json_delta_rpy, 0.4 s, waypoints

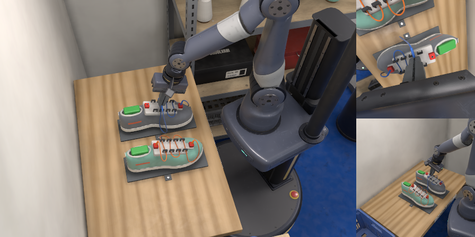R 367 -169 164, 29 -8 -96, 90 -33 29, 2. Base. Camera 706 562 1239, -27 -49 -83, -88 48 0

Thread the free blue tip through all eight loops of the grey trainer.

{"arm": {"position": {"x": 2.0, "y": -17.1, "z": -18.0}, "rotation": {"roll": -1.3, "pitch": 0.5, "yaw": 3.5}, "grip": 0.00}}
